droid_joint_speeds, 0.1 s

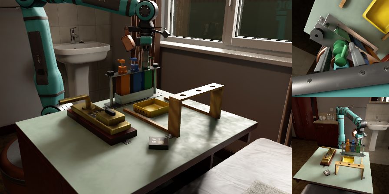R joints -33 -12 114 0 79 169, 454 256 158, -1 -1 -100, 70 -72 0, 43. Camera 1263 -513 386, -68 65 -33, 69 73 1

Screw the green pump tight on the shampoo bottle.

[0.01, -0.03, -0.22, 0.00, 0.25, -0.01, 0.61]
